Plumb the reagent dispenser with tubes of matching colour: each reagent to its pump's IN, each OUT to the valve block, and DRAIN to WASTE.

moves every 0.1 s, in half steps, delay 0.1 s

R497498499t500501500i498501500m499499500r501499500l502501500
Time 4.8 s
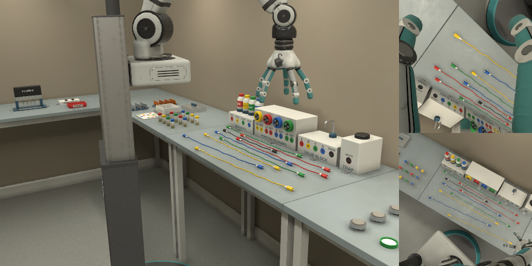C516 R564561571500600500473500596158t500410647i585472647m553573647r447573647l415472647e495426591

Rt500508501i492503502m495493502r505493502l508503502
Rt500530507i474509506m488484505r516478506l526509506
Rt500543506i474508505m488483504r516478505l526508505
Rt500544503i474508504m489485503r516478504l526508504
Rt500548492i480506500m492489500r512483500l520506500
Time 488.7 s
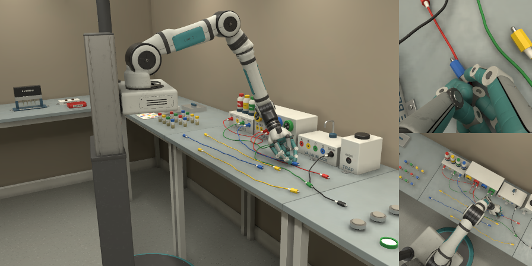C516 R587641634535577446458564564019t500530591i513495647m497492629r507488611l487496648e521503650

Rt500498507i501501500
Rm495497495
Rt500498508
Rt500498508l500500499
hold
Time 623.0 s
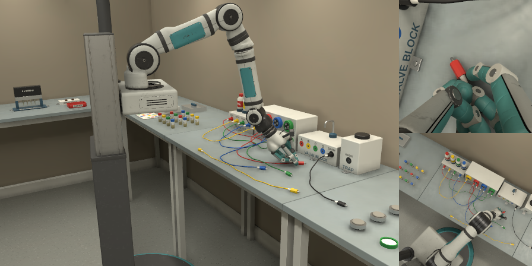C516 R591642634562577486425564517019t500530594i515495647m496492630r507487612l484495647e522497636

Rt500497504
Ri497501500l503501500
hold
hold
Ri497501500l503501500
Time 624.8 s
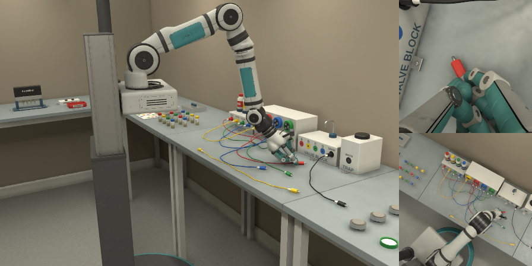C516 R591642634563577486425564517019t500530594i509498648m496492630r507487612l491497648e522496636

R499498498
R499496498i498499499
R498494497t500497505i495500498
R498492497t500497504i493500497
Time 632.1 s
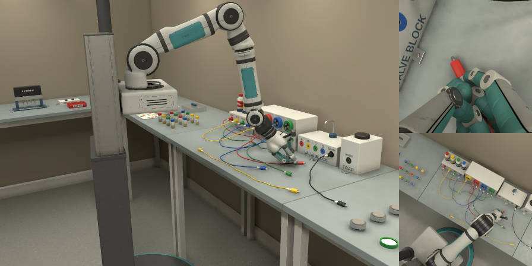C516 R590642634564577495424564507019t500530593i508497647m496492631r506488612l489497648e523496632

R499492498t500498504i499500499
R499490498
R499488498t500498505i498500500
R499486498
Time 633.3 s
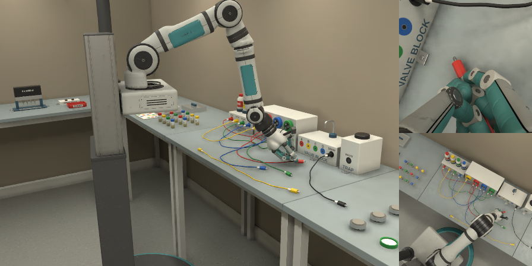C516 R590640633564577492424564510018t500529593i508497647m496492631r506488612l490497647e522494633

R495508480500524500500
R495502475500528500500
R494500471500532500500
R492500467500536500500
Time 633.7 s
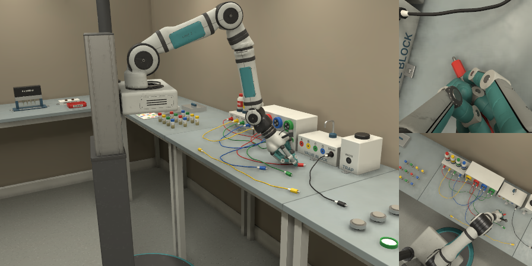C516 R589641627561577480427564525019t500529593i508497647m496492631r506488612l490497648e522496634

R492498467500538500500
R491498468498538501500
R489498469498536501500
R489498469500536500500
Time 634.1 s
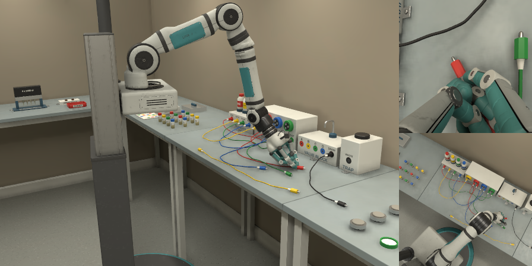C516 R587641620552577462438564545018t500529592i508497647m496492631r506488613l490497648e522497636

R489498469499534498500
R487500475500530500500
R490500480500524500500
R493498484500518500500
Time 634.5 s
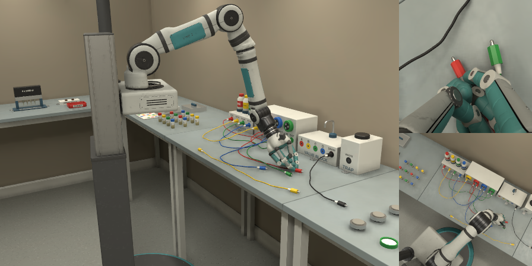C516 R585642615544577454448564556018t500529593i508497647m496492631r506488612l490497648e523498637

R495498487500512500500
R498498492500506500500
hold
hold
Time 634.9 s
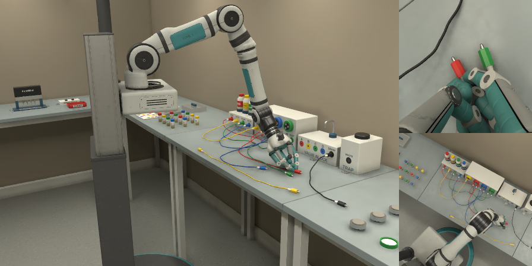C516 R584642613541577451451564559018t500529594i508497647m496492631r507488612l490497648e523498636

hold
Rt500498504i502499500l498499500
hold
hold
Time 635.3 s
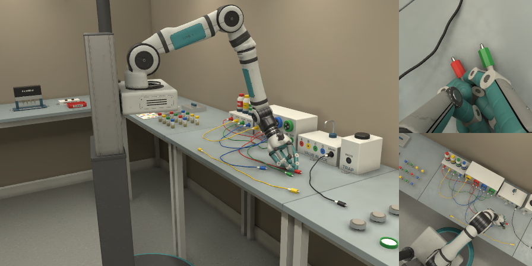C516 R584642613541577451451564559018t500529592i509497647m496492631r506488612l489497647e523498636

Ri503499500l498499500
Rt500499505l498499500
Rt500499506i503500500l498499500
Rt500499506i503500500l498499500
Rt500499506l498499500
Rt500499506i502499500l498499500
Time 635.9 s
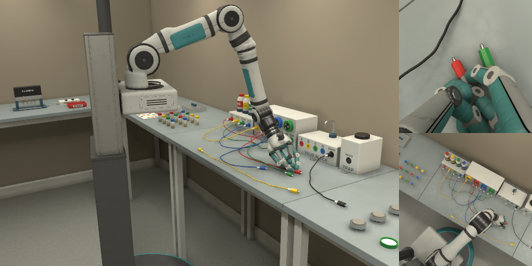C516 R584641613541577451451564559019t500529594i513496646m496492631r506488612l486495647e523498636

Ri502499500
Rt500498504l499500499
Rt500497503
Rt500497504
R500502500500498500500
R500504500500496500500r503498494
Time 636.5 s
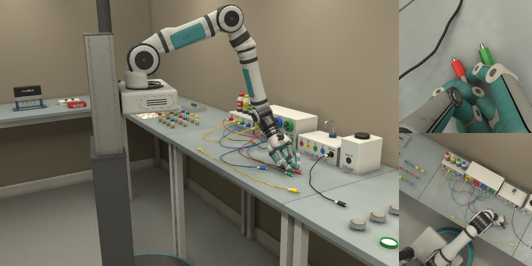C516 R584642613542577451450564559018t500529593i515495646m496492631r506488612l484495646e523498636

Rt500499506
Rt500499506
Rt500499506
Rt500499506
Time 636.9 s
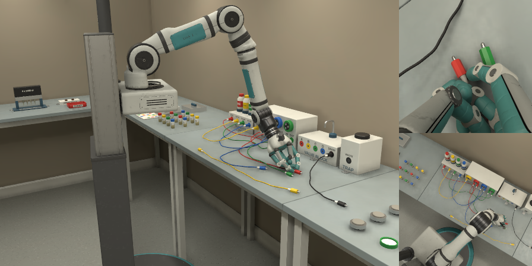C516 R584642613542577452450564558019t500530595i515495646m496492631r506488612l484495646e523499636

Ri497501500l503501500
Rt500498504
hold
Rt500497504i497501500l503501500
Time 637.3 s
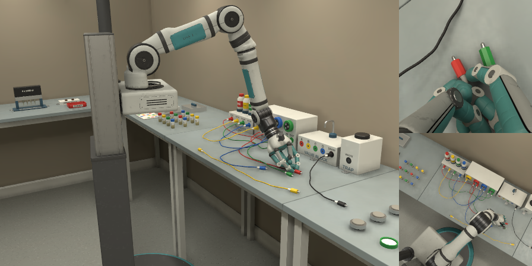C516 R584642613542577452450564558018t500530593i513496647m496492631r506488613l487496646e523499636

Ri497501500l503501500
Ri497501500
Rt500498506i497501500l503501500
Rt500499506i497501500l503501500
Rt500499507m496497495
Ri497501500l503501500
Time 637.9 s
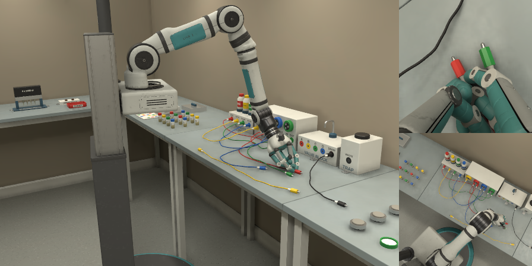C516 R584642613542577452450564558019t500529595i509497647m496492631r506488612l489497647e523498636

Ri497502499
Rt500498504i496502498
Rt500497503i495503497l505501498
R499500498t500497504i496502497l506501497
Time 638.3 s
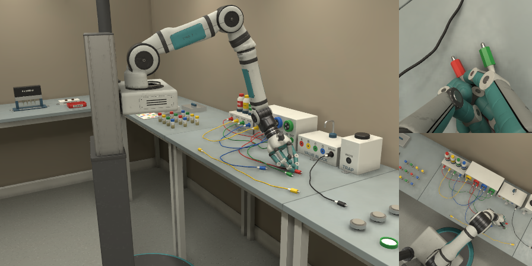C516 R584642614542577452450564558019t500530593i509497648m496492631r506488613l490497648e523498636

R498494497
R495486496
R492476495
R490474494500504500500t500499506i495500497
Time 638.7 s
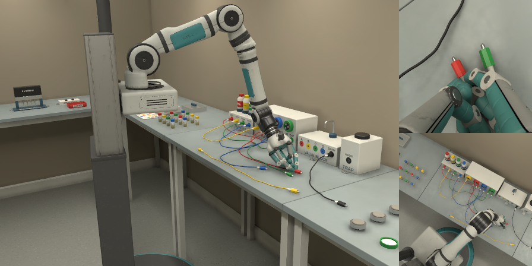C516 R584640613542577452450564558018t500529593i509498647m496492631r506488612l490498648e522496636

R484480489501510502500t500499507i494499497l506501497
R479490484503516501500i493498497
R473496481503520501500i493498497
R473498481501520502500
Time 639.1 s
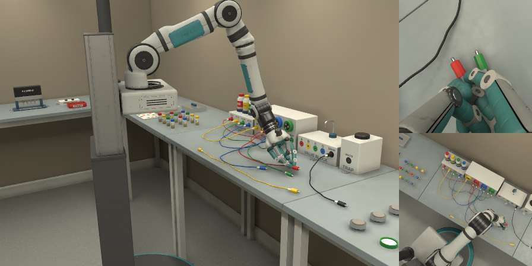C516 R580637611538578449454563563019t500530594i508497647m496492631r506488613l490498648e521493635

R479498484501516502500
R487498489501510502500
R491498493
R496500498500502500500
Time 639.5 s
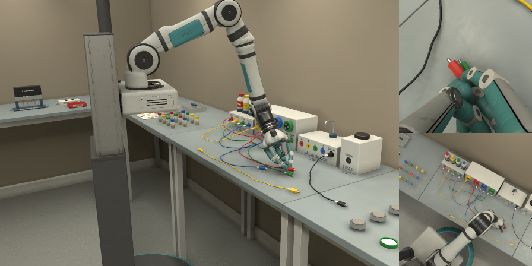C516 R576637608531578446460562567019t500530595i508495647m496492631r506488613l490498648e521493635

R499500498
hold
hold
R500498496
R501498490
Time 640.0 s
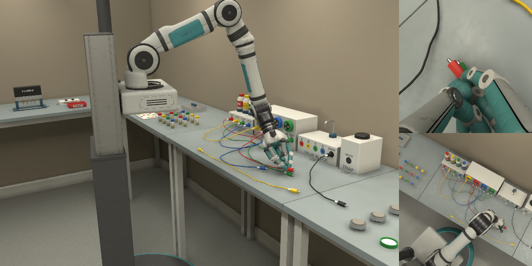C516 R576637608531578446461562568019t500530594i508495647m496492631r506488613l490499648e521493635

R501502490
R500504496
hold
R497500499
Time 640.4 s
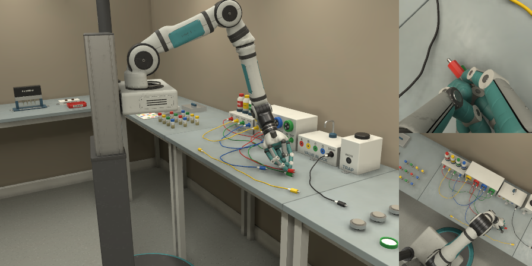C516 R577638607531578446461562568019t500530595i507495647m496492631r506488613l490499648e521493634

hold
hold
Ri503499501l497499501
hold
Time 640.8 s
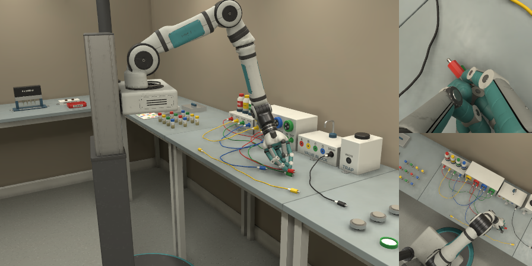C516 R576638607531578446460562568019t500530594i508495647m496492631r506488613l490498648e521494634

R499498498t500497504
Rt500497503i503499500l497499500
Rt500497504i503500501l497498501
Ri504501501
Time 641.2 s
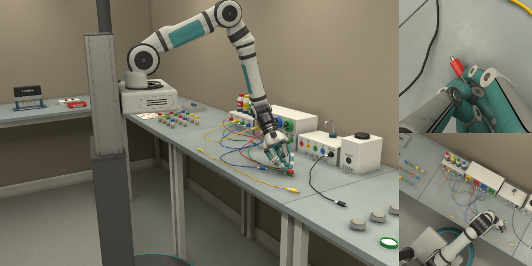C516 R576638607531578446460562568018t500529593i511494648m496492631r506488612l486497649e521493634

Ri504501500l498498500
Rt500499506i503500500l498498500
Rt500499506i502500500
Rt500499507i500501499l500500499
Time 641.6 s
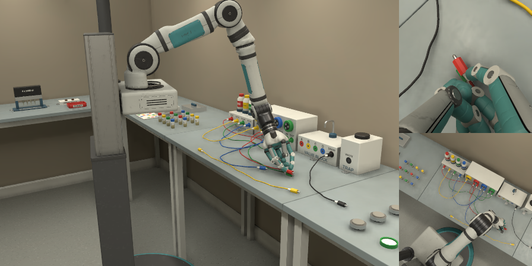C516 R576638607531578446460562568019t500530594i515495648m496492631r506488612l484495649e521493634

Ri499501499
hold
Rt500498504l502500499
Rt500497504l502500499
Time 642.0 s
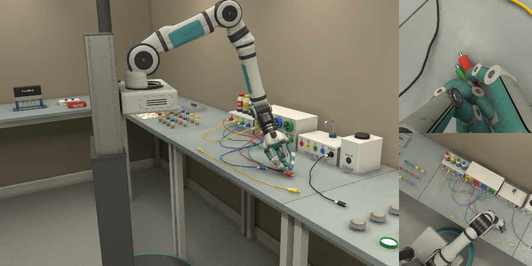C516 R576638607531578446460562568019t500530594i514496647m496492631r506488613l485495648e521493634

hold
hold
Rt500498505
Rt500499506i502499500l498499500
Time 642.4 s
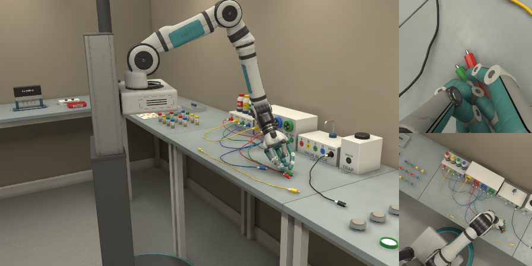C516 R576638607531578446460562568019t500529594i514495647m496492631r506488612l486495647e521493634

hold
Rt500499507
Rl499500500
hold
Rt500497504
Rt500497504
Rt500497504
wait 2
